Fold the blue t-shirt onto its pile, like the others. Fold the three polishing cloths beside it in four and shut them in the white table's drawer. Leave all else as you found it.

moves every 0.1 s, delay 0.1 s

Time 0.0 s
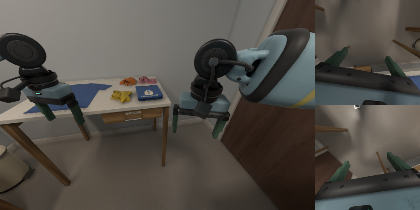C533 R526568311499600499402500518110e593524274 L419563323500600501402500518110e371509263 E510532

hold
R500498500 L500498500
R500495500e500501501 L500494500e501493498
R500490499e499500502 L500490500e502486497
R500485499e498496501 L500485500e502481497
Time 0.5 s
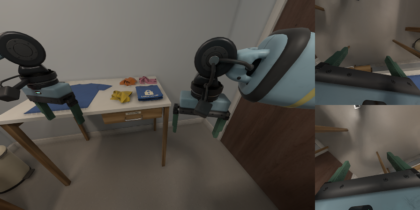C533 R526567312499600499402499517110e593526274 L419563324500600501402500518110e371509263 E510532

R500481500e498491500 L500481499e502478497
R500477500e497487500 L500478499e503476497
R500474500501500500500e496485499 L500474500501500500500e503475497
R500475500e497484499 L500475501e503476497
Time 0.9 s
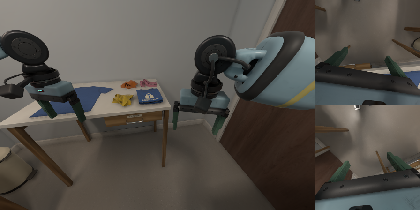C533 R527566314499600500402499518110e593530277 L420562326500600501402500518110e373508264 E510532

R500478500e497483499 L500478500e503477498
R500481500e497484499 L500481500e503478499
R500480500e497483499 L500480500e502478499
R500479500e497481498 L500479500e502478498
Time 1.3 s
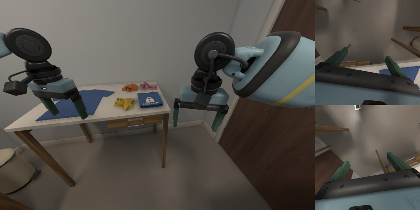C533 R527565316499600500402499518110e592532279 L420561328500600502402500518110e375507265 E510532

R500480500e498482498 L500480500e502478498
R500479500e497482498 L500480500e502478498
R500479500e497481498 L500479500e502478498
R500479500e498481498 L500479500e502478498
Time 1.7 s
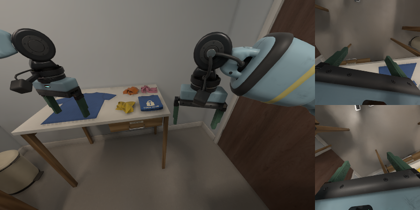C533 R527565319499600500402499518110e591533280 L420561331500600502402500518110e376506267 E510532

R500480500e498481497 L500480500e502478498
R500479500e498480497 L500479500e502477497
R500478500501500500500e497480496 L500478500e502477497
R500480500e497480496 L500479500501500500500e502477497
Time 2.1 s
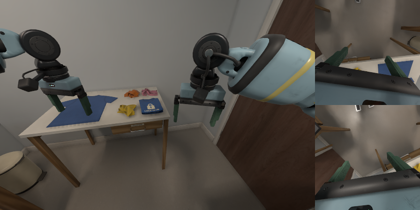C533 R528565322499600501402499518110e591534282 L421561334500600502402500518110e378506269 E510532

R500481499e497480496 L500481499e502477497
R500479499e496479495 L500479499e503476497
R500479500e496478494 L500479500e503476497
R500480500e495478494 L500480500e504476498
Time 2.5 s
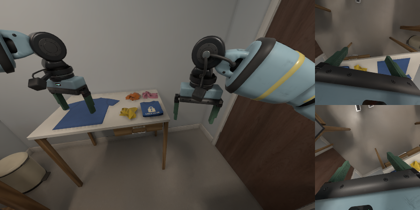C533 R529567327499600501402499518110e591536285 L422562339500600503402500518110e380506273 E510532

R500480500e495478493 L500481500e505475497
R500481500e494479492 L500482500e505476497
R500484500e494480491 L500484500e505477498
R500489501e493481490 L500488501499500500500e507479499
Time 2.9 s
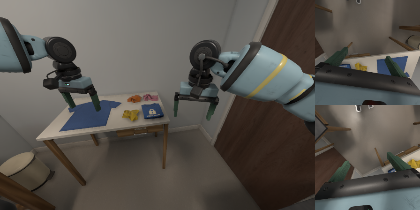C533 R530569334499600501402499518110e590537289 L423565346500600503402500518110e383506279 E510532

R501495501499500500500e494488492 L500494501e506486501
R500501501e495498497 L500500502499500500500e504496502
R500504501499500500500 L500503501
L500501500500500500500
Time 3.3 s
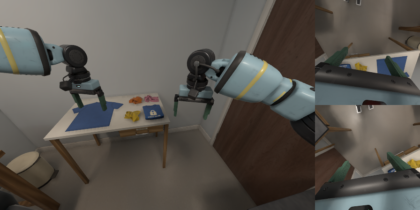C532 R531575341499600499402499518110e589539293 L424570353500600501402500518110e387507286 E510532

hold
hold
hold
E508504
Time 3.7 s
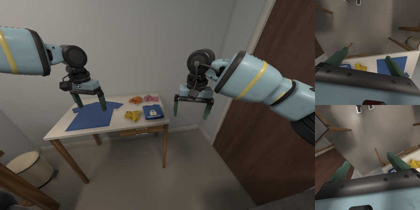C533 R531574341499600499402499517110e589539293 L424570353500600501402500518110e387507286 E510532

E531516
E559530
E577538
E573536
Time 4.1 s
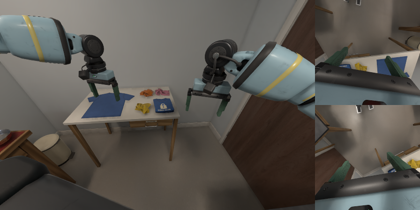C537 R548573335499600500405499532110e597538278 L444569363500600501406500533110e396506303 E519537

E549525
hold
hold
R500499500
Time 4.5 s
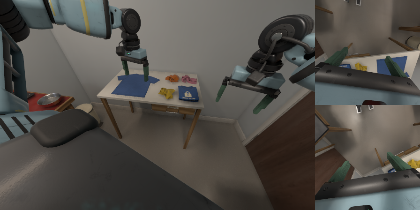C543 R569571322499600500414499552110e605536257 L473567372500600501415500552110e414504323 E531543

L500499500
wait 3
B501501501
B503504502
B506507502
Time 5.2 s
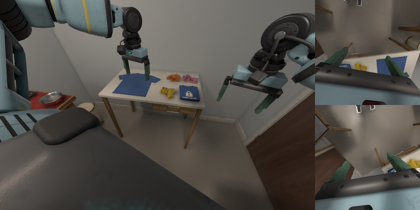C543 R569571322499600500415499552110e605536256 L474566372500600501415500553110e414503324 E532543

B508509503
B510512505
B512514507
B514516507
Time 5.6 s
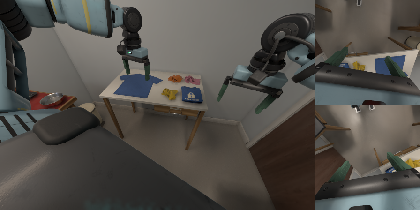C543 R569571322499600500415499552110e605536255 L474566372500600501415500553110e415503323 E532543

B517519508
B519522509
B520524510
B522525511
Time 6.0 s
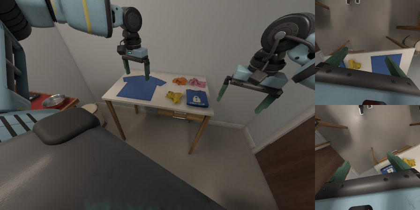C543 R569571322499600500415499552110e605536254 L474566372500600501415500553110e415503323 E532543

B523527512
B525530512
B527532513
B528533514
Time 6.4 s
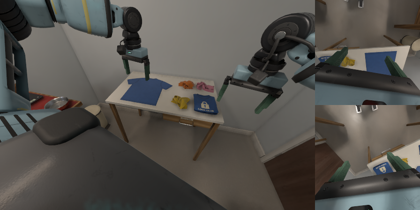C543 R569571322499600500415499552110e605536254 L474566372500600501415500553110e415503322 E532543

B529534514
B530535515
B531536515
B532537516
